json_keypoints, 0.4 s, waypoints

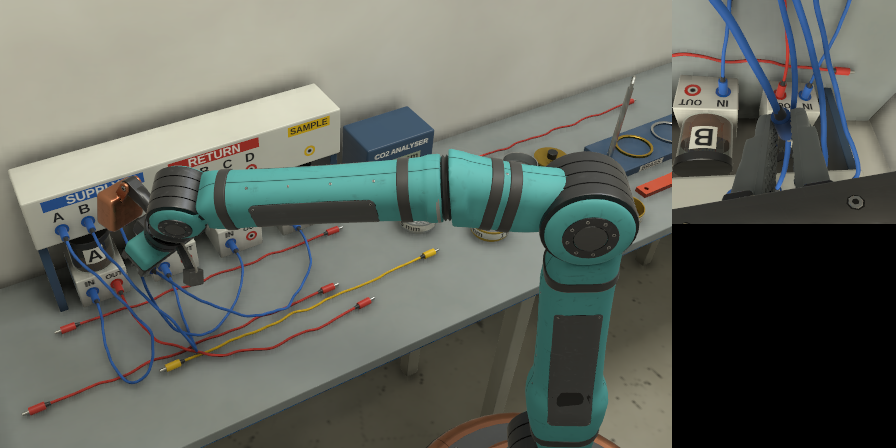R 445 603 192, 43 26 -87, -52 86 0, 12. Camera -466 633 1056, 69 -27 -67, -36 -93 1
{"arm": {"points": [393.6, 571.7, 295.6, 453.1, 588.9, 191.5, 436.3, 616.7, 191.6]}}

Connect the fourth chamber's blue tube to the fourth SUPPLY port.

{"arm": {"points": [454.5, 575.4, 329.8, 515.6, 575.3, 226.1, 512.3, 595.2, 226.1]}}
